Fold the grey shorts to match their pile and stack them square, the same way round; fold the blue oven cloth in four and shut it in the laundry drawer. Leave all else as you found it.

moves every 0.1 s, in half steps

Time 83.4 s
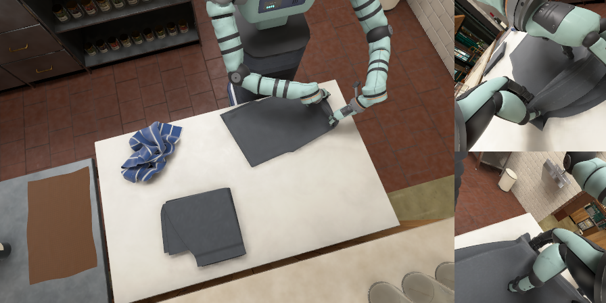C573 R592769390500600500589499546071t513497604i518581606m503581605e504729401 L607763363500600500589500546004t514468604i518451605m504451605e648724441

R498504502t500501500
Rt500502500i500498500
R498502500t500512501i500494501m500496500
Rt501522501i499487501m500493500
Rt501528499i499484501m500490500
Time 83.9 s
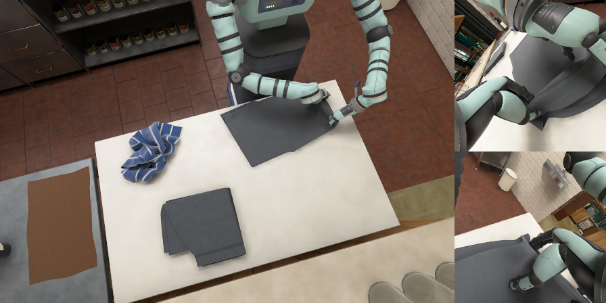C573 R592769390500600500589500546062t513502605i518576606m503578605e504728401 L607763363500600500589500546004t514468604i518451605m504451605e648724441

Rt502533495i499480498m500489499
Rt502527494i500484497m500490499
R499502504t502523493i500483495m500485498
Rt500507498i500492498m500489499
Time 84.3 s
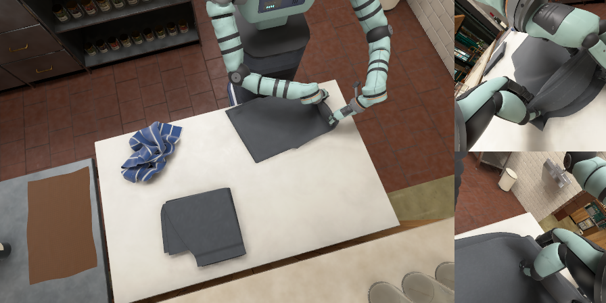C573 R592769390500600500589500546015t514532601i517556604m503563604e504728401 L607763363500600500589500546004t514468604i518451605m504451605e648724441

Rt500501500i500497499m500494500
Rt499491503i500505501m500502501
Rt499482504i501511502m500508502
R498500502t499480503i501513502m500509501
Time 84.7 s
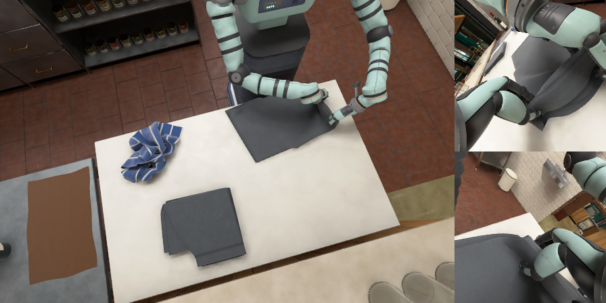C573 R592769390500600500589499546016t513529602i517556604m503559604e504729401 L607763363500600500589500546004t514468604i518451605m504451605e648724441

Rt499480502i501511501m500509501
Rt500483500i500508500m500506500
Rt500486500i500506500m500504500
Rt500489499
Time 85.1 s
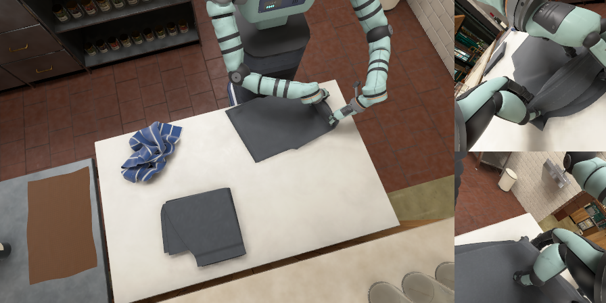C573 R592769390500600500589500546045t513511604i518569605m503569605e504728401 L607763363500600500589500546004t514468604i518451605m504451605e648724441

Rt500499500i500499500m500499500
Rt501513500i500492500m500496500
Rt502527496i499484498m500492499
Rt503536491i499478496m500489498
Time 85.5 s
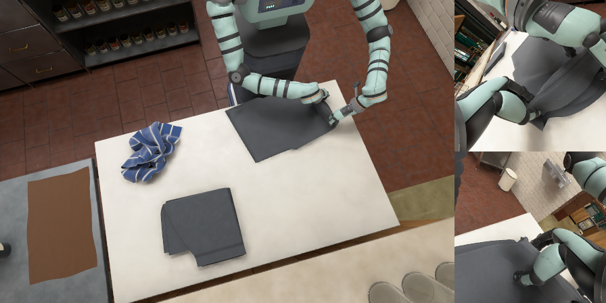C573 R592769390500600500589500546036t513517604i518564605m503567605e504728401 L607763363500600500589500546004t514468604i518451605m504451605e648724441

R498504502t503532489i499480495m500488497
Rt502518494m500490499
Rt500505499i500493499m500494500
R498500502t500500501i501496500m500498501
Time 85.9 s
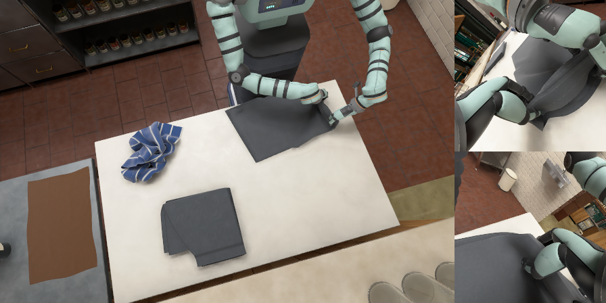C573 R592769390500600500589499546007t514535600i517553603m503556603e504729401 L607763363500600500589500546004t514468604i518451605m504451605e648724441

R498502502t500498502i501498501
R498504502t499497502m500499501
Rt499497502i500499500
Rt499494502i500502501m500501501
R496504501t499490502i500505501m500503501
Rt499488502i500506501
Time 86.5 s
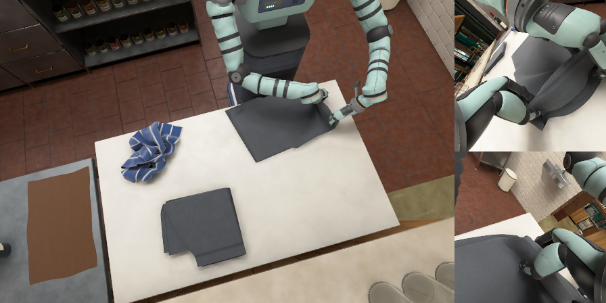C573 R592769390501600500589499546014t513529603i517554605m503556605e504729401 L607763363500600500589500546004t514468604i518451605m504451605e648724441

Rt499488502i500506501m500503501
R498504500t499489502i501505501
Rt500498501i500501500m500501500
R496504501t500505499i500496499m500498499
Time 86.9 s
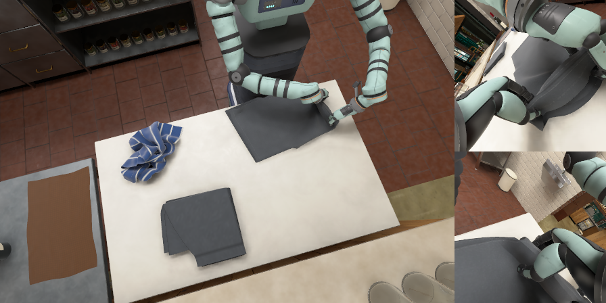C573 R592769390501600500589499546021t513524604i518557605m503558605e504728401 L607763363500600500589500546004t514468604i518451605m504451605e648724441

Rt501512497i500491498m500496499
Rt502517495i500488497m500494499
R498502502t503522491i499485495m500492498
Rt503523489i499485493m500492497
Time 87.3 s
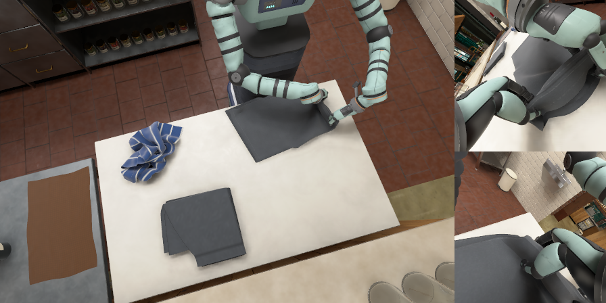C573 R592769390501600500589499546006t513533602i518551604m503554604e504729401 L607763363500600500589500546004t514468604i518451605m504451605e648724441

R498502502t503523489i499484493m500492497
Ri500484493
R498504502t504523488i500483493m501493497
Rt504523488m501492497
Ri499482493
hold
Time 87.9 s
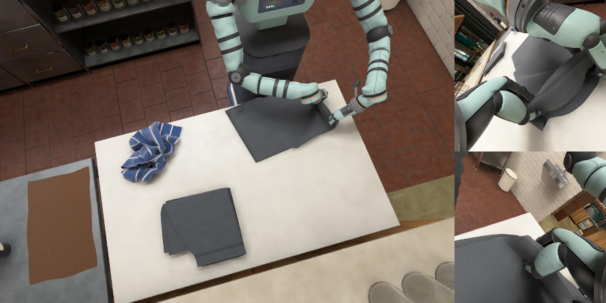C573 R592769390501600500589499546004t512534602i515551604m504551603e504729401 L607763363500600500589500546004t514468604i518451605m504451605e648724441

Rt504524488m500492497
R498504500i502481492m500492497
hold
Rt505525487m500491497
hold
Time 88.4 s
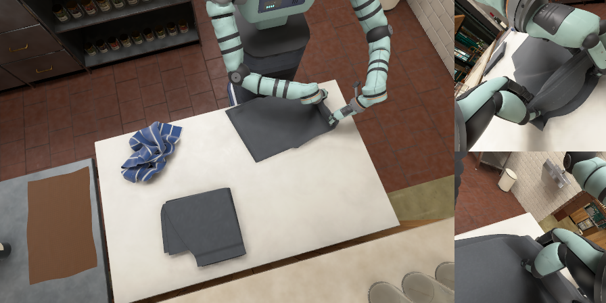C573 R592769390501600500589499546004t513534602i517551604m504551604e504729401 L607763363500600500589500546004t514468604i518451605m504451605e648724441

hold
R490492498500498502500i499480491 L488488497500498500500
R483478492500496502500 L479478491500496500500
R478468489m501491496 L474472488500496500500
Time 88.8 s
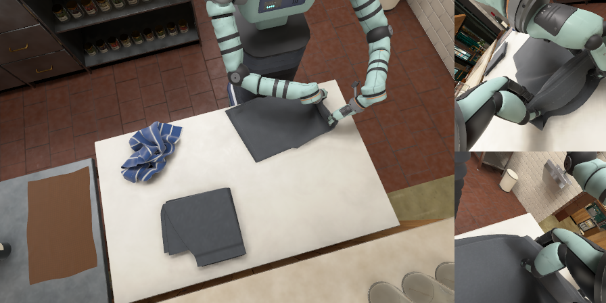C573 R591767389500600500588500548004t513534602i518550605m503551604e503728400 L605761362500600500588500548004t514468604i518451605m504451605e647723440

R474462488500498500500t504526486 L470468487500496500500
R470458487 L468464487
R468454487500498500500m500491496 L465460484
R467454484500498498500 L463458481500500498500
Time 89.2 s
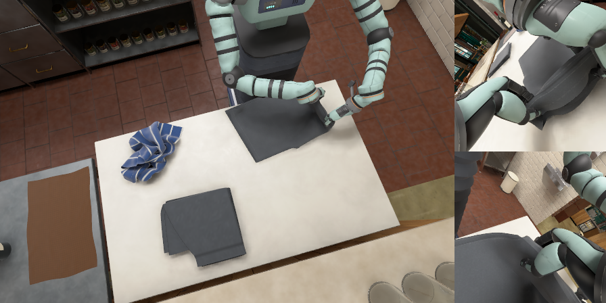C573 R585760386500600500588500548004t513534602i518550605m504551604e497725396 L599755359500600500587500549004t514468604i518451605m504451605e645720435

R465454482 L462454479
R462454479503500497500 L458452478500500498500
R460454479503500495500 L458452478503500497500
R457454480504500493500 L458452478503500497500
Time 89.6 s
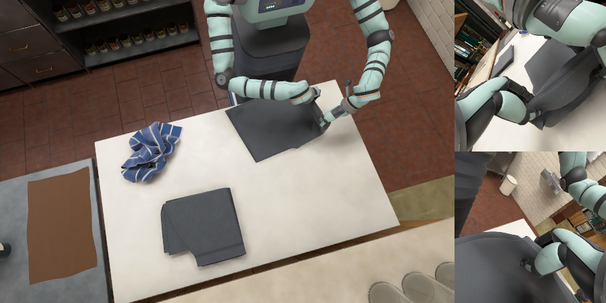C573 R577749381503600501587497549004t513534602i518550605m503551604e490721392 L590745353502600502587497549004t514468604i518451605m504451605e641714426

R457458480506500493500 L454454477501500496500
R458462478506500493500 L454458477501500494500
R458464478503498495500 L454460477
R459468480503498495500i499479491 L458464478501500496500
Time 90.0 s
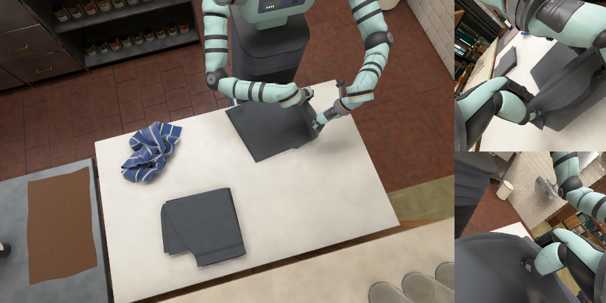C573 R568741376508600504587491549004t513534602i518551605m503551604e481718390 L580736348505600503587494549004t514468604i518451605m504451605e634707418

R461470481504500493500 L460468479501500494500
R463474481503500495500e477498501 L461472481501500494500
R465478482503500495500m501490496e482498500 L463474483501500496500t503469483
R471482485503500495500 L467478484501498496500
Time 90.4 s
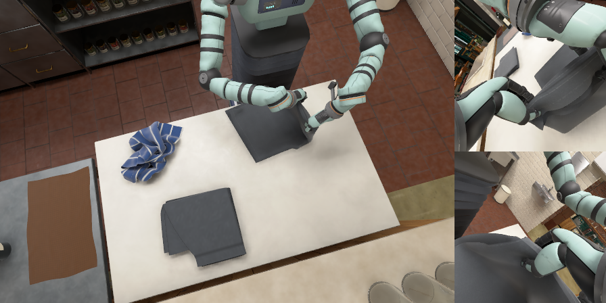C573 R560736372513599506586486549003t513534602i516550605m503550604e475717390 L573731344509600505587490549004t514468604i518451605m504451605e625701411

R474484488503500497500t504527486 L473482486501500496500
R485490494502500498500 L485488494500500498500
R496496499i500478490 L496494501
Rt504527485m500490495
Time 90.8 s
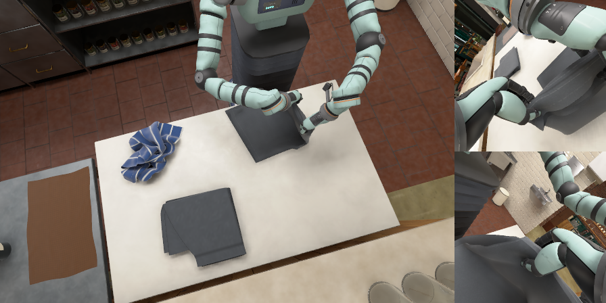C573 R556734369515598509586482548003t513534603i516551605m504550605e473716390 L568728341511599506586488549004t514468604i518451605m504452605e621698409

Rm500489495
hold
Rt503528485
R501496504
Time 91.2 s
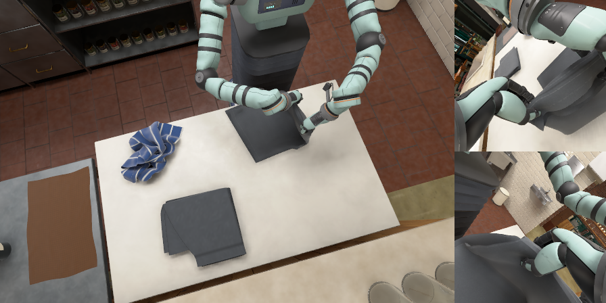C573 R556734369515598509586483548003t514534603i519550605m504550605e473716389 L568728341510599506586488549004t514468604i518451605m504452605e621698409

L501496504
hold
hold
Rt503528484i498477489
hold
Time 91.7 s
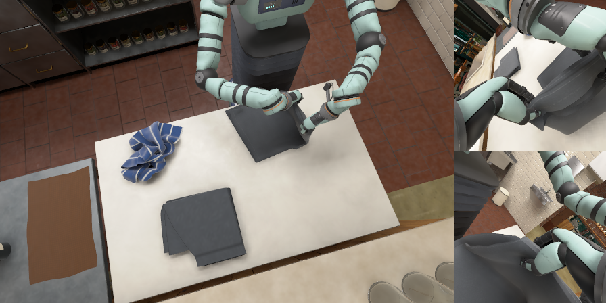C573 R556734370515598509586483548003t514535603i518551606m504550605e473716389 L568728341510599506586488549004t514468604i518451605m504452605e621698409

R502498502 L502496502
R503498505 L503496503 B500499500
R505496505 L507496506 B501498499
R507496506 L509498506 B501497499
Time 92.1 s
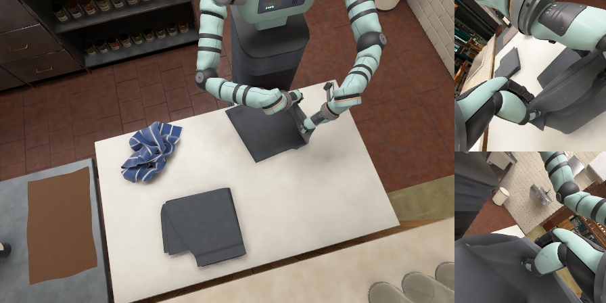C573 R557734370515599508586483548003t513535603i517551605m504550605e473716389 L568728341510599506586488549004t514468604i518451605m504452605e621698409

R511498505 L511498507 B501495499
R513498507 L513496507 B501494499
R512496509 L514496509 B501493499
R516496510 L516496510 B501492498
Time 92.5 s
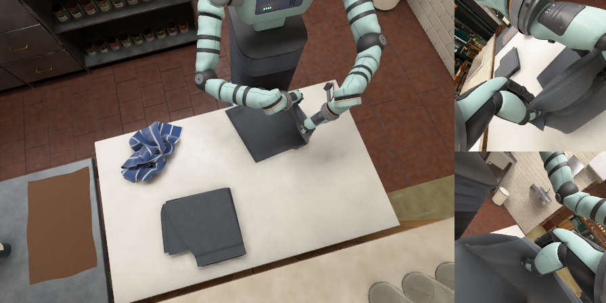C573 R557734370515599509586483548003t513535603i517551605m504550605e472716388 L568728341510599506586488549004t514468604i518451605m504452605e622699409

R520496511500498498500 L520496511500498500500 B502491498
R522496511 L524496511 B502490498
R524498511 L524498511 B502489497
R524498513 L526496512 B503488497
